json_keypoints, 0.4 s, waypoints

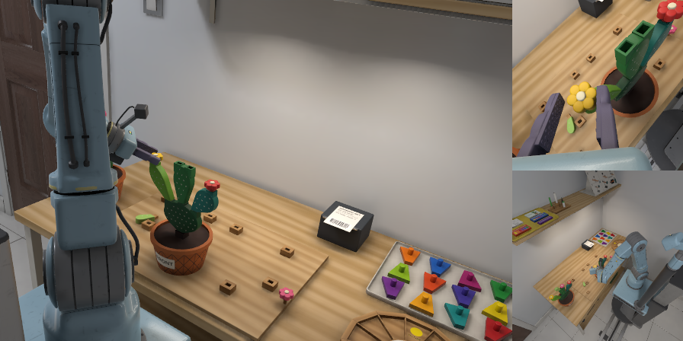R 381 177 1024, 66 -55 -51, -65 -76 -2, 40. Camera -291 -461 1439, 79 44 -42, 52 -85 10
{"arm": {"points": [301.9, 243.5, 1084.9, 400.9, 200.4, 1024.6, 362.1, 154.5, 1023.6]}}

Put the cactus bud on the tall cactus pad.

{"arm": {"points": [289.6, 252.0, 1094.7, 388.4, 209.5, 1033.5, 349.7, 163.5, 1032.5]}}
